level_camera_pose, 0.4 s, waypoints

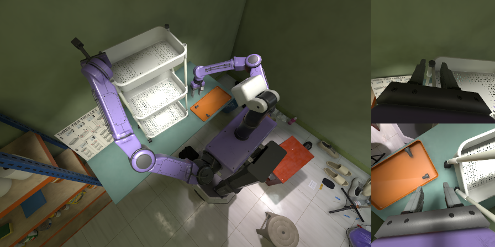R 56 1068 769, -9 98 -19, -90 -17 -40, 50. L -387 496 553, -43 41 80, 88 0 47, 38. Base. Camera 1259, -2 90 44, 100 2 0
R514767442491598481410483460050 L403624388457541580588500547038 B500500500

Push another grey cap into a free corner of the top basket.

R518801442500600500424500435050
